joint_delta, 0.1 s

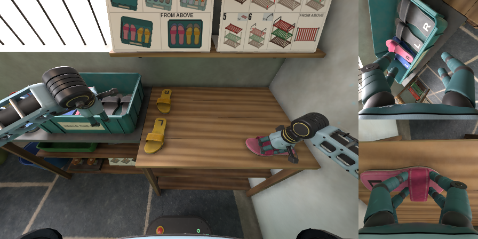R joints -4 71 -8 112 64 -77 -65, 420 -399 47, 17 0 -99, 1 100 0, 36, tips 18 -25 130, 19 27 131, -19 26 131, -19 -25 130. L joints 61 66 -54 130 -129 102 -99, 481 305 236, 50 30 -81, -70 -41 -59, 90, tips 19 53 131, 19 -53 131, -19 -52 131, -19 53 131. Torso joints 661. Base. Head 0 50. Camera 130 -1 596, 64 0 -77, 0 -100 0

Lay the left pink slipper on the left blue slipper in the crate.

R476523542533511507536485t500510497i500484496m500487496r500514496 L500501500500500500500501t500500500i500500500m500500500r500500500 E500500
